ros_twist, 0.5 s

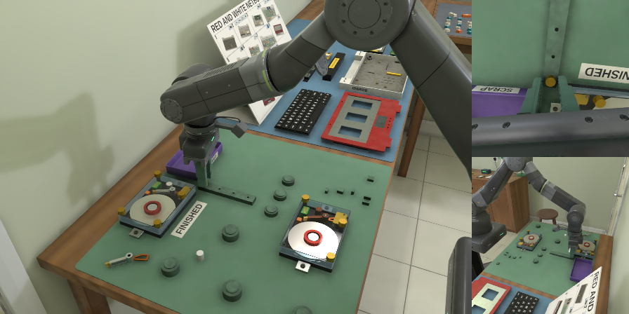R 698 -46 32, 0 0 -100, -21 98 0, 22. Base. Camera 320 574 616, 35 -73 -59, -91 -42 -2

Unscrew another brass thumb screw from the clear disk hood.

twist: {linear: {x: -0.086, y: 0.006, z: 0.078}, angular: {x: 0.00, y: 0.00, z: -1.03}}
gripper: {position: 0.025}
cmd_vel: {linear: {x: 0.000, y: 0.000}, angular: {z: 0.000}}
